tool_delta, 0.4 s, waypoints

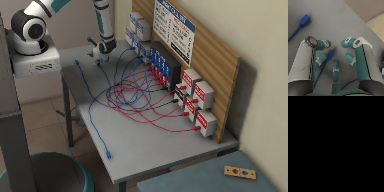R -216 1148 1889, -30 71 64, 95 22 20, 49, tips 0 -32 146, 31 -10 146, 19 27 146, -19 26 147, -31 -10 147. Base. Camera 1201, 3 60 80, 100 -5 0

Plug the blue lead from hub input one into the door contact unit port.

R484505516500500500493t500505500i495501500m497496500r503495500l505502500 B500500500
